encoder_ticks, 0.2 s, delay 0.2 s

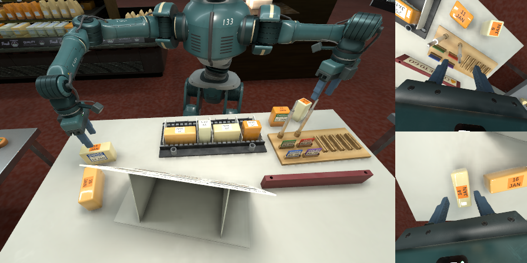R joints 102 45 -114 66 -75 80 81, 567 -362 131, 0 0 -100, 89 45 0, 57. L joints 99 95 -79 122 100 -108 -116, 302 421 232, 0 0 -100, -58 81 1, 57. Torso joints 420. Base. Camera 894 108 595, -67 -15 -73, -20 98 -2
3213,2556,749,2795,1190,2958,2972,57,3171,3128,1153,3437,3189,824,731,57,420,0,0,2048

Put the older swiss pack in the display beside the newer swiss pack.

3201,2553,745,2782,1186,2945,3001,57,3171,3128,1153,3437,3189,824,732,57,420,0,0,2048
